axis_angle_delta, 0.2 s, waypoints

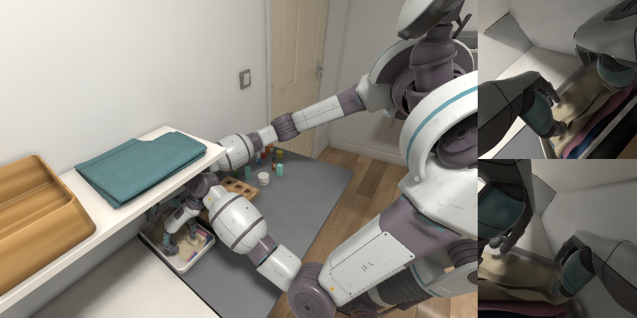R 890 119 63, 29 31 -90, 62 66 43, 50, tips 21 23 153, 30 93 155, 5 93 155. L 760 184 52, 1 2 -100, -65 -76 -2, 50, tips 21 -23 153, 30 -93 155, 6 -93 155. Base. Camera 355 606 755, 28 -78 -57, -96 -27 -9

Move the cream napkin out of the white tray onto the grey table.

right position: 0.2 0.3 -0.2; rotation: -0.73 0.68 0.09 3.9; gripper: 5.2; thumb: 0.0 -0.1 0.0; index: 0.0 0.1 0.0; middle: 0.0 0.0 0.0
left position: 0.0 0.1 0.0; rotation: -0.96 0.29 0.01 0.2; gripper: 5.2; thumb: 0.0 0.2 0.0; index: 0.0 -0.1 0.0; middle: 0.0 -0.1 0.0
base: 0.0 0.0 0.0
